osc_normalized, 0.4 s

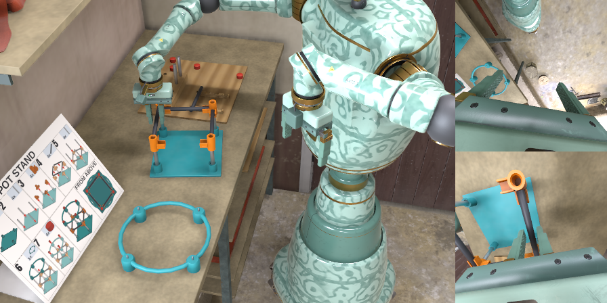R 527 -282 141, 1 1 -100, 92 -39 1, 23. L 313 252 379, 0 0 -100, -23 97 0, 110. Base. Camera 807 1109 1228, -26 -71 -66, -93 37 -4

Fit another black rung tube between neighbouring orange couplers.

[-0.003, 0.000, 0.028, -0.009, 0.009, 0.001, 1.00, 0.000, 0.000, 0.000, 0.000, 0.000, 0.000, -1.00, 0.000, 0.000, 0.000]
